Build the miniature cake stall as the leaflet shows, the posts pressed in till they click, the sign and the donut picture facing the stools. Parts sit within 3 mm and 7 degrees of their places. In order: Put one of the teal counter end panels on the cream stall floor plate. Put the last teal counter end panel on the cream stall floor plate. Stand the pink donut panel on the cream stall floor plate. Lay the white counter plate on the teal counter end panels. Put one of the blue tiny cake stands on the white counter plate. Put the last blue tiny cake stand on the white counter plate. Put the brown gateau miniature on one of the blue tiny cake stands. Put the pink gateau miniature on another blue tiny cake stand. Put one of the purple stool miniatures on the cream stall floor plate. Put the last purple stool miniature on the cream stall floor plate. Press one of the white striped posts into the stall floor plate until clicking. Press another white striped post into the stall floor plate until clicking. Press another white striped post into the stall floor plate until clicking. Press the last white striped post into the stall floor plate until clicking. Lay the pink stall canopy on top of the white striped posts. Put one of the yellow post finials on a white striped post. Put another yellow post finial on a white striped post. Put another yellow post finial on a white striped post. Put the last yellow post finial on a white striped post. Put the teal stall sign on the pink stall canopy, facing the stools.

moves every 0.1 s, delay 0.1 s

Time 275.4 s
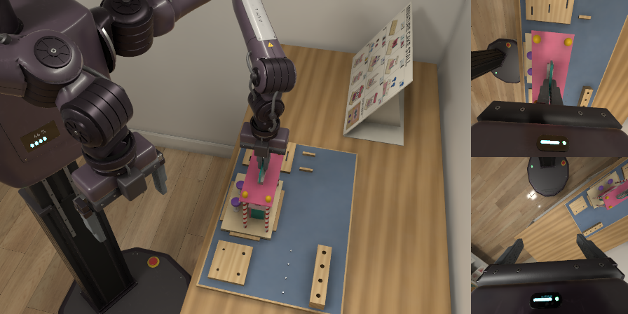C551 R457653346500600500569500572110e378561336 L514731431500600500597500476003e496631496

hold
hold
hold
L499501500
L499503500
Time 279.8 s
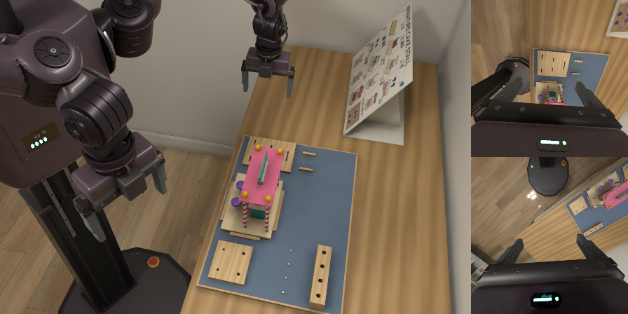C551 R457653346500600500569500572110e378562336 L518717487500600500597500476110e456618515

done
